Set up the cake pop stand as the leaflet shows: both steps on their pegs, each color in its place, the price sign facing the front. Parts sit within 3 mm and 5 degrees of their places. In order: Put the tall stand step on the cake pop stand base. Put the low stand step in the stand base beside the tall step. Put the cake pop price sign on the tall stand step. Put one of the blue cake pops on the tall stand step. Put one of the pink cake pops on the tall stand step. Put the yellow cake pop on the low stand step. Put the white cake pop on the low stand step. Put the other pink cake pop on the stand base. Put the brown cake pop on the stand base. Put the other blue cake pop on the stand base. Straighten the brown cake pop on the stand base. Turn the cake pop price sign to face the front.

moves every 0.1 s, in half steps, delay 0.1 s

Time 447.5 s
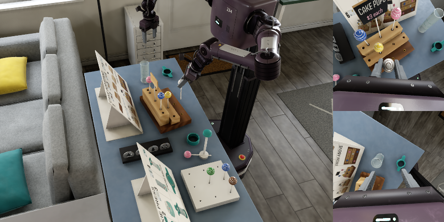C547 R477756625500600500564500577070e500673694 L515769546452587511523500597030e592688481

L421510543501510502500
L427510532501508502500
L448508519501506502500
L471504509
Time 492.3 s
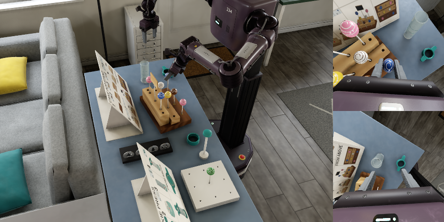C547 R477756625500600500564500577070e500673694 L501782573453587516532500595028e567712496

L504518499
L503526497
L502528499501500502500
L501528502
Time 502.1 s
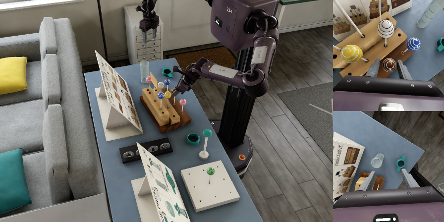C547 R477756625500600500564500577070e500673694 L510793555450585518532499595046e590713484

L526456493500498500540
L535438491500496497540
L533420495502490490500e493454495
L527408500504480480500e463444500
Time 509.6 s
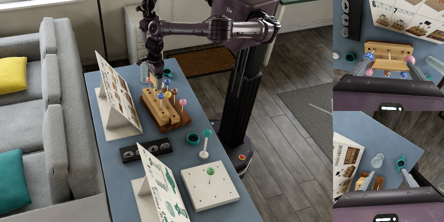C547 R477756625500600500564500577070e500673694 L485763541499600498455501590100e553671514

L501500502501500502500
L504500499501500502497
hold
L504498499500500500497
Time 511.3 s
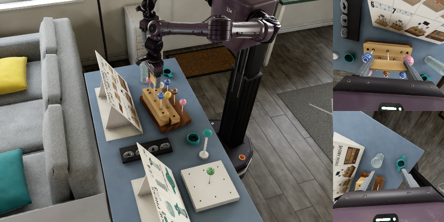C547 R477756625500600500564500577070e500673694 L485763541498600498456501590080e552671515

L507494502497500505500
L506496500
hold
L504502499
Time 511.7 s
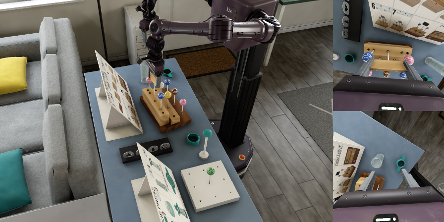C547 R477756625500600500564500577070e500673694 L485763541496600496456502590080e553671514

hold
L503502500
hold
hold
hold
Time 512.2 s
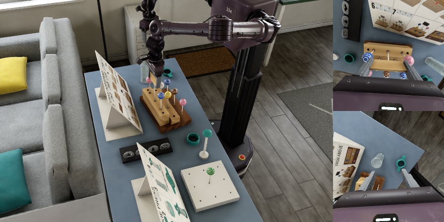C547 R477756625500600500564500577070e500673694 L485763541496600497456501590080e553671514

L504500499501500502504
hold
hold
hold
hold
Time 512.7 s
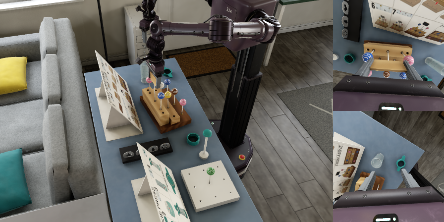C547 R477756625500600500564500577070e500673694 L485763541496600497456501590081e553671513

L503498500
L503498500500500500512
Le497496508
hold
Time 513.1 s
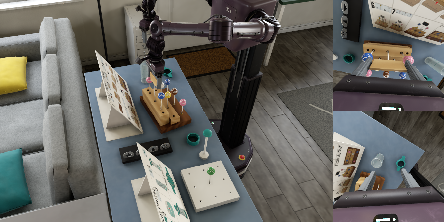C547 R477756625500600500564500577070e500673694 L485763541496600497456501590096e553671513

hold
hold
hold
L504488499
L504476499
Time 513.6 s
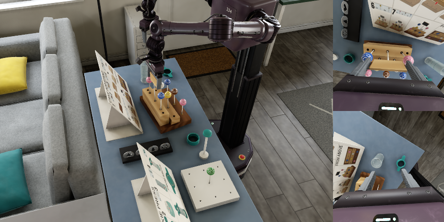C547 R477756625500600500564500577070e500673694 L485763541496600497456501590096e553670514

L504456499
L504438499
L504424499
L506416500e513448524
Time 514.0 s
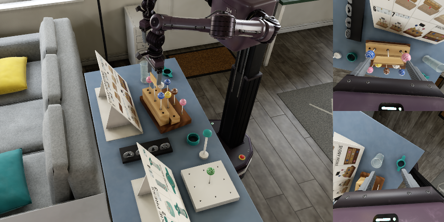C547 R477756625500600500564500577070e500673694 L485754541496600497456501590096e555666514

L507412502e516438531
L507410502e517442535
L507418502e516450536
L507430502e512462532
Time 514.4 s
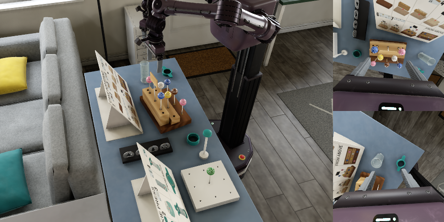C547 R477756625500600500564500577070e500673694 L486735542496600497455501590096e560654519

L504450499e505474524
L504470499e502484520
L504486499
hold
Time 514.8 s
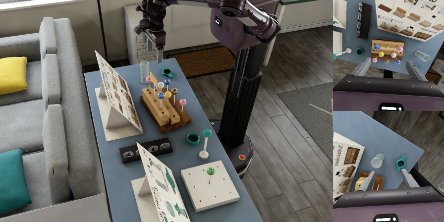C547 R477756625500600500564500577070e500673694 L486724542496600497456501590096e563646524

hold
hold
hold
hold
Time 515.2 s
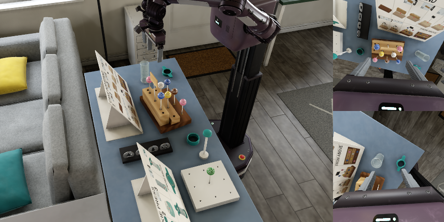C547 R477756625500600500564500577070e500673694 L486723542496600497455501590096e563646524

hold
hold
hold
hold
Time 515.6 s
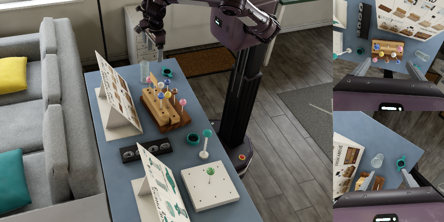C547 R477756625500600500564500577070e500673694 L486723542496600497456501590096e563646524

done
